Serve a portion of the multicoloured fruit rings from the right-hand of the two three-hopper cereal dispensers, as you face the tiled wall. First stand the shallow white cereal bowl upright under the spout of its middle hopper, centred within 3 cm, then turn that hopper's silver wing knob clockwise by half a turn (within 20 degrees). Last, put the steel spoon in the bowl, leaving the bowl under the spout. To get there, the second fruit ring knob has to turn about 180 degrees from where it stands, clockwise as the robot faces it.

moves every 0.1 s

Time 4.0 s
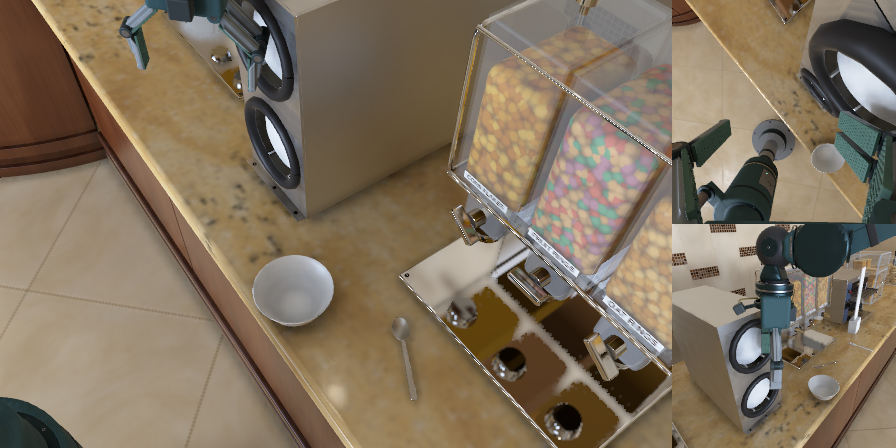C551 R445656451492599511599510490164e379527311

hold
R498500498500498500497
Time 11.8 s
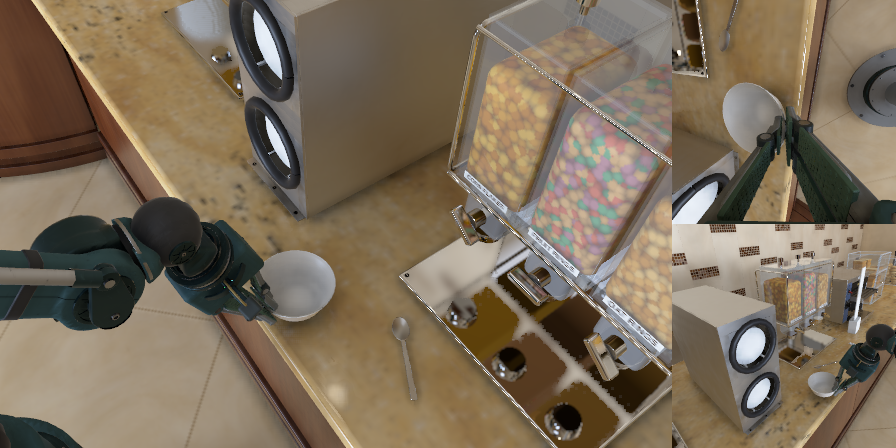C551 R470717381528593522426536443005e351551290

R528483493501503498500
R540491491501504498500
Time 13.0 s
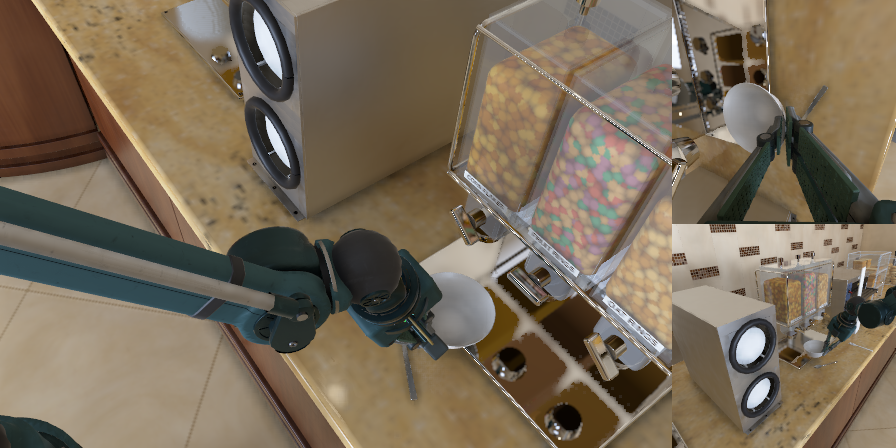C551 R531714366533592524423540450005e390547315

R550501488500500497500
R546500489500500497500
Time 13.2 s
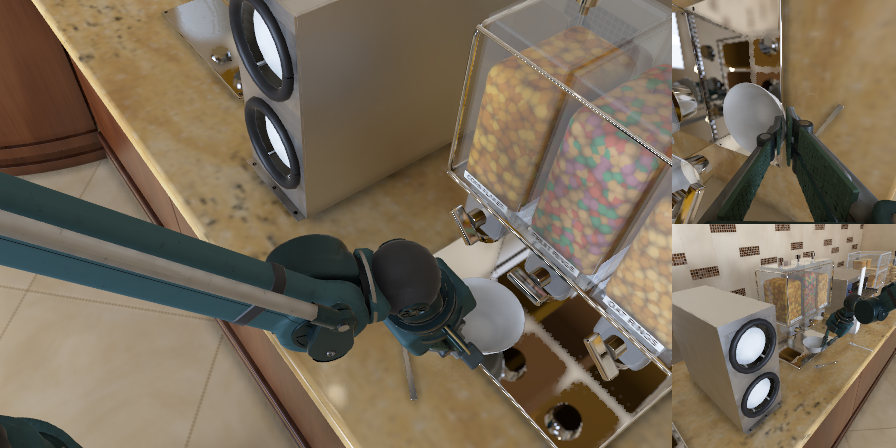C551 R545714363533591524424541450005e399548316

R535500492499500497500
R522500495499500497500
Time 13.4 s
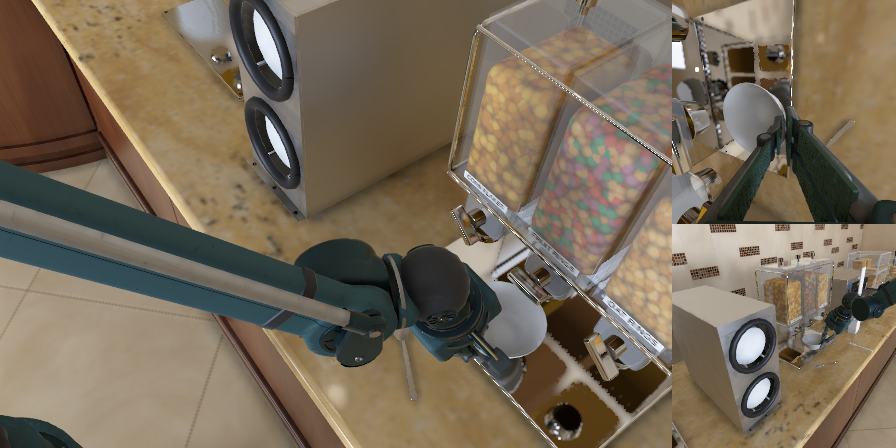C551 R552714361534591524425542449005e405549317

R510500498
R503500499
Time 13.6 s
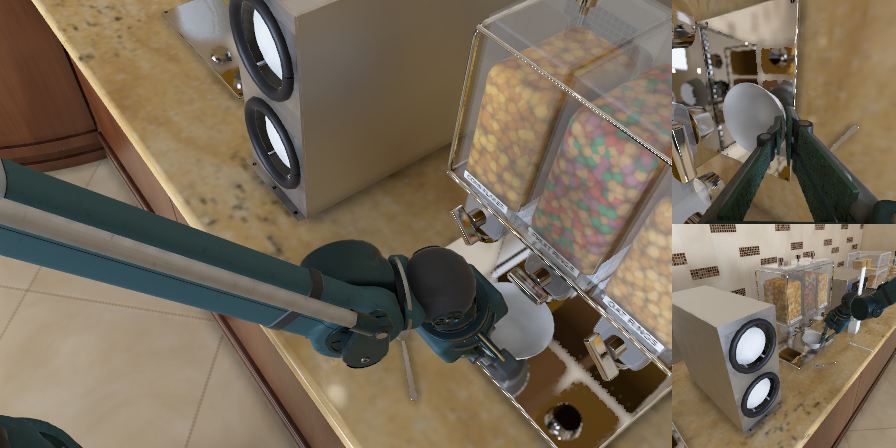C551 R553714361535590524425543449005e407549317

hold
hold
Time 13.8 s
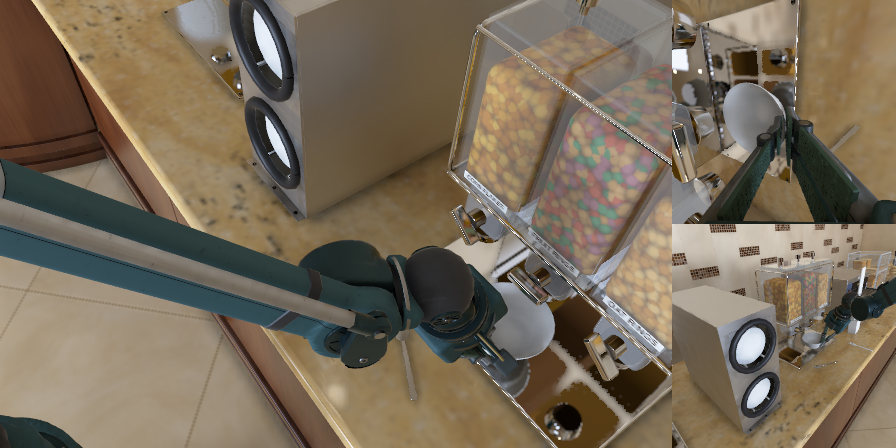C551 R553714361536590524425543449005e407549317

R503502502
R508504504
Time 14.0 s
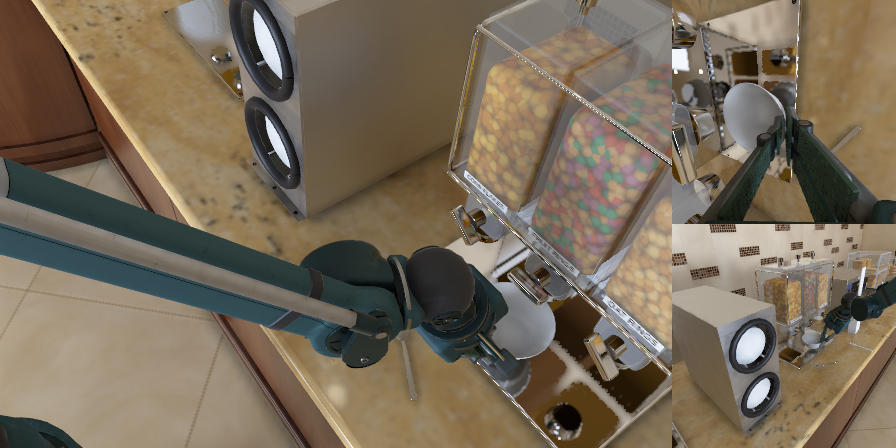C551 R554715361536590524425543449005e407549318

R514507508
R517509510
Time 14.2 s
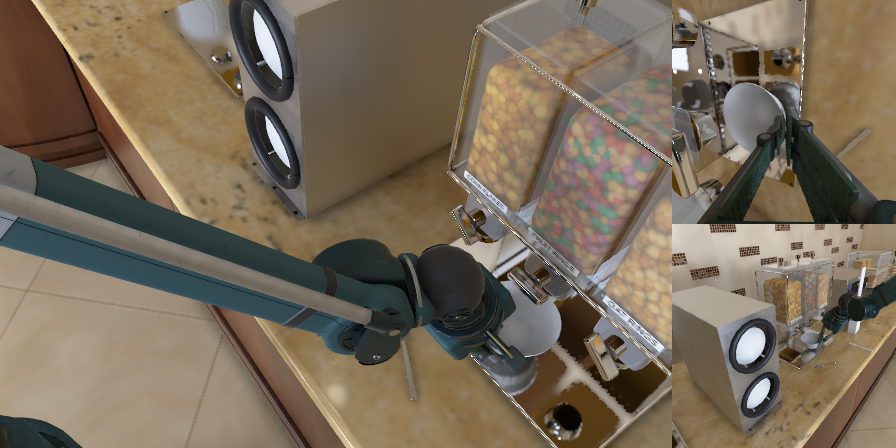C551 R558716363536590524425543449005e411550319

R516510509
R512509507
